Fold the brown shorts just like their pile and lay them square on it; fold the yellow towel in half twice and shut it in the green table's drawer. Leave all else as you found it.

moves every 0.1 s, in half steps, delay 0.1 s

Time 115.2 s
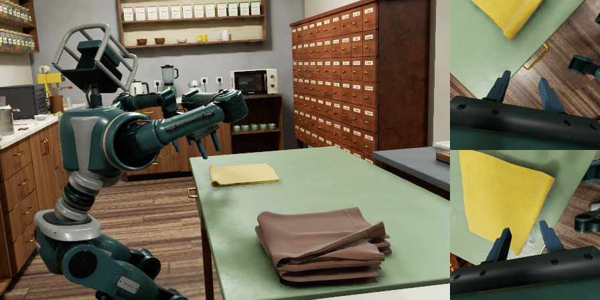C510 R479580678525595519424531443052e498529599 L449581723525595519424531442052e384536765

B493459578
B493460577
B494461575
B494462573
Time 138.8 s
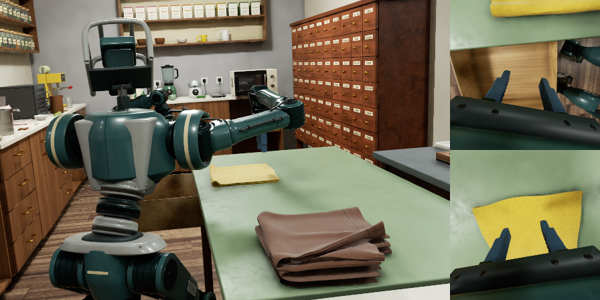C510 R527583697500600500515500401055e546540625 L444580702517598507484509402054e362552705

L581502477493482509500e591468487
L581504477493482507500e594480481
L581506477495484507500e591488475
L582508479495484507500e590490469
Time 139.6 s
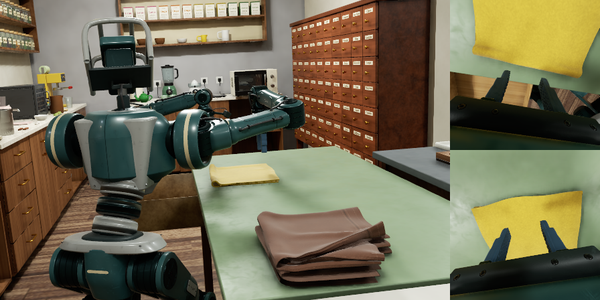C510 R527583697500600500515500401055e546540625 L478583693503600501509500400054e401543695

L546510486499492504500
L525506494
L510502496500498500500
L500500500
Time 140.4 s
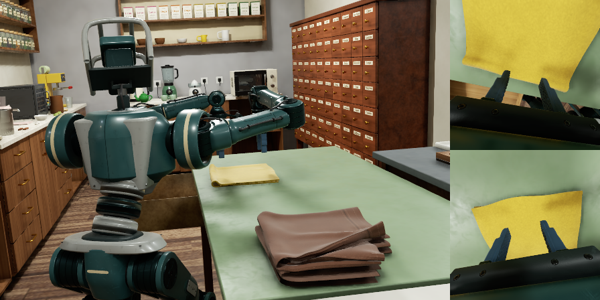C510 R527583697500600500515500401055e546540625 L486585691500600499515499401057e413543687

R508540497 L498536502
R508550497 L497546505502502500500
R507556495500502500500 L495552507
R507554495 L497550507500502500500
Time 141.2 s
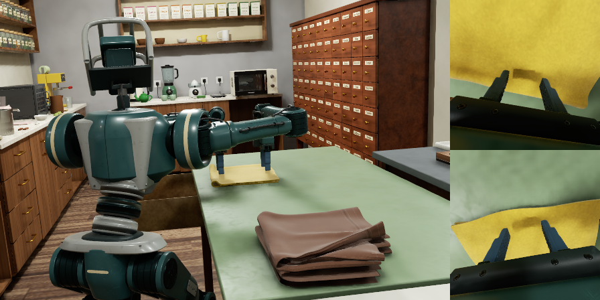C510 R530601695499600500513500401058e547546622 L485601692500600500512500401057e411552689

L500500500
hold
hold
R500504500 L500504500e498494502
R500508500 L500510500
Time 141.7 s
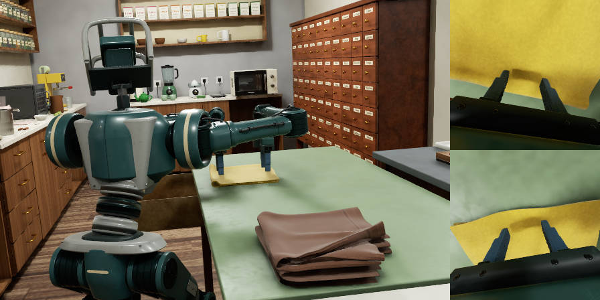C510 R530601695500600500513500401058e547546622 L485601692500600500512500401057e410553689

R500512500500502498500 L500512500
R500512500 L500512500
R498512500 L500512500
R500512500 L500512500
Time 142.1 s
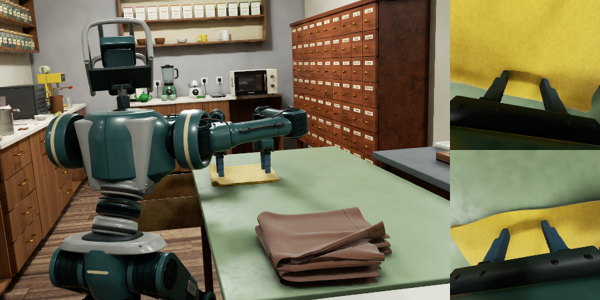C510 R530603695500600500512500401058e547547622 L485604692500600500512500401057e410553689

R500512500 L500512500
R500500500 L500500500
hold
hold
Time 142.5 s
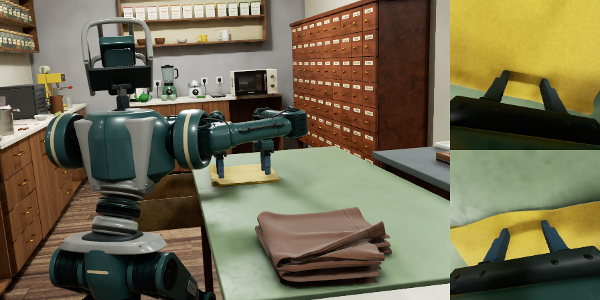C510 R530604695501600500512500401058e547548622 L485604692500600500512500401057e410553689

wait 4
R500504500 L500504500
hold
R500506500 L500506500
hold
R500506500 L500506500
hold
R500508500
R500508500500500500495 L500508500500500500496
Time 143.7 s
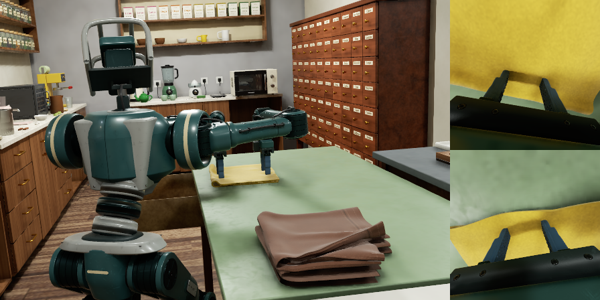C510 R530604695501600500512500401058e547548622 L485605692500600500512500401057e410554689

hold
hold
L500506502
R500508500498500500495 L500506502498500500495
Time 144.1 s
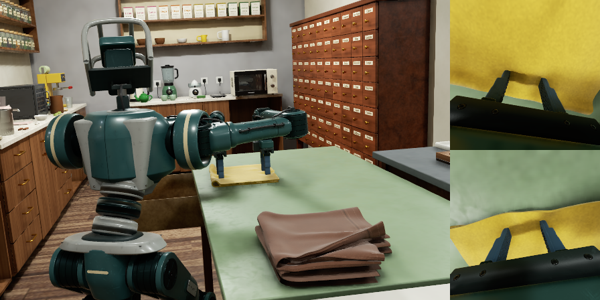C510 R530604695501600500512500401054e547548622 L485605692501600500512500401053e410554689

hold
R500508500500500502495 L500508500500500500495
hold
R502508500500500500495 L500508502500500502495
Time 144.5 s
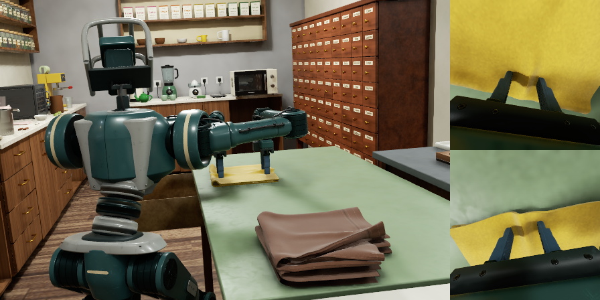C510 R530604695500600500512500401045e547548622 L485605692501600500512500401044e410554689

hold
R502508502498500500495 L500506500500500500495
hold
R502508500500500500495 L500508502500500500495
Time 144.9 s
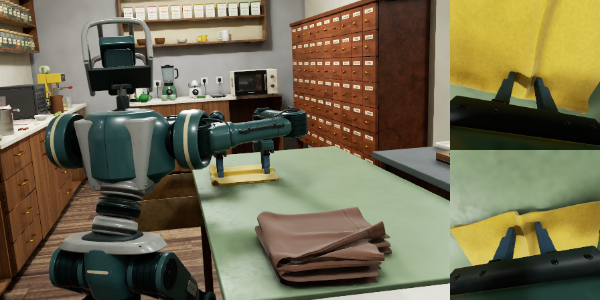C510 R530604695500600500512500401036e547548622 L485605692501600501512500401036e410554689

hold
R502508500500500500495 L500508502498500500495
hold
R502508500498500500495 L500508500500500502495
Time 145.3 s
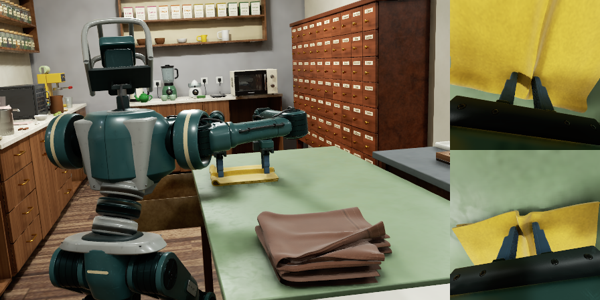C510 R530604695500600500512500401027e547548622 L485605692501600500512500401027e410554689

L500508500500500502500
R500508500500500500494 L500508500500500500494
hold
R502508500500500500494 L500508502498500500494
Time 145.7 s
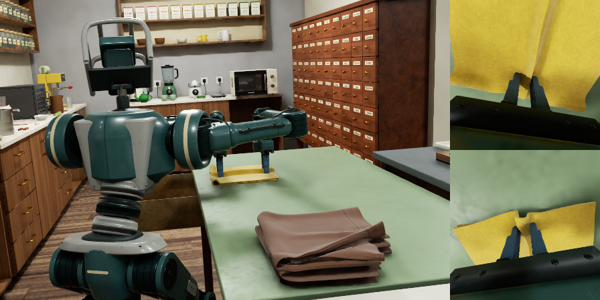C510 R530604695500600500512500401019e547548622 L485605692501600501512500401019e410554689

hold
R502510500498500500492 L500508500500500502492
R502510500498500500492 L500508500500500502492
R502508500500500500495 L500508500500500500495
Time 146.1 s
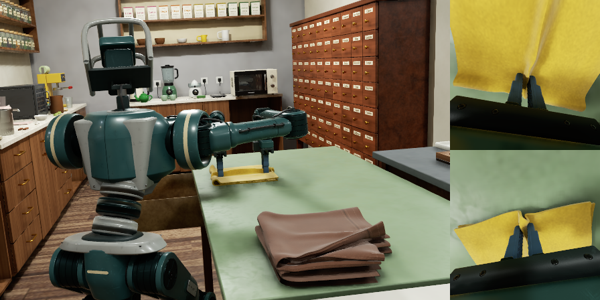C510 R529604695500600500512500401011e547548622 L485605692501600500512500401011e410554689

R502508500500500500495 L500508500500500500495
R504508499500500498495
R504508499498500498495
R502508500498500500495
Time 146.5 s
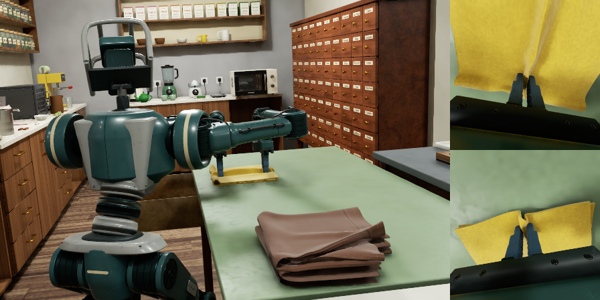C510 R529604695500600501512501401009e547548622 L485605692501600501512501401009e410554689

hold
R504510499
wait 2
R504500499 L500498500498500502500
R502490500 L500488500
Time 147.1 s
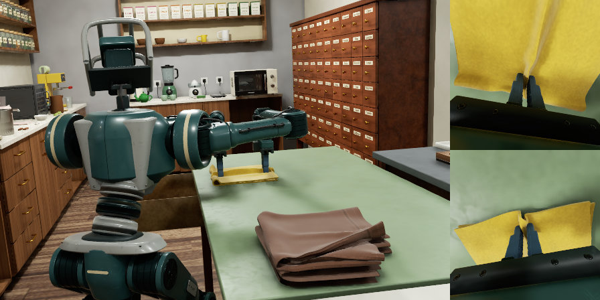C510 R529604695500600500512500401009e547548622 L485605692501600501512501401009e410554689

R502476500 L498476500
R500462500 L498464500
R500458500 L498458500
R500458500 L498458500498500502500
